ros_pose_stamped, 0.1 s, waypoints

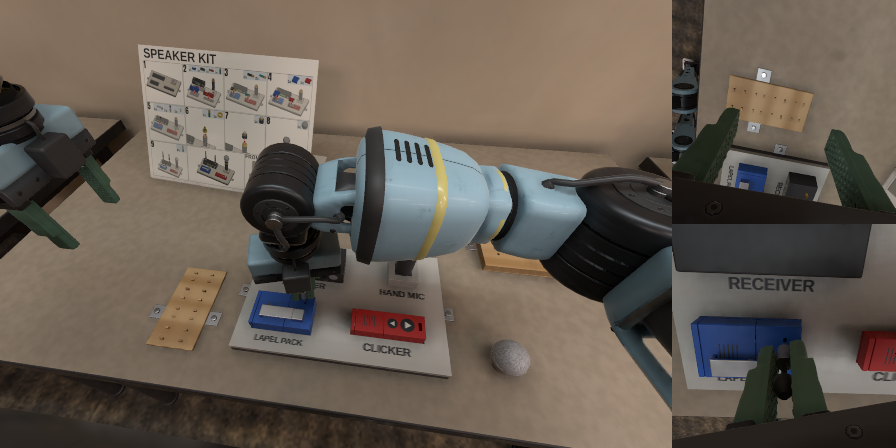R 414 90 81, 1 0 -100, 26 -96 1, 11. L 415 360 212, 0 0 -100, 100 0 0, 69. Base. Camera 207 10 480, 66 9 -75, 13 -99 0
right_pose: {position: {x: 0.4143, y: 0.0896, z: 0.0810}, orientation: {x: 0.991, y: 0.134, z: 0.004, w: 0.002}}
right_gripper: {position: 0.0115}
left_pose: {position: {x: 0.4146, y: 0.3598, z: 0.2119}, orientation: {x: -0.706, y: -0.709, z: -0.001, w: 0.001}}
left_gripper: {position: 0.0692}
base: {forward: 0.0000, left: 0.0000, turn_left: 0.000}

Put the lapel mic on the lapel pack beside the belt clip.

right_pose: {position: {x: 0.4148, y: 0.0894, z: 0.0778}, orientation: {x: 0.991, y: 0.134, z: 0.002, w: 0.005}}
right_gripper: {position: 0.0002}
left_pose: {position: {x: 0.4147, y: 0.3592, z: 0.2120}, orientation: {x: -0.705, y: -0.709, z: -0.003, w: 0.000}}
base: {forward: -0.0001, left: 0.0002, turn_left: -0.001}
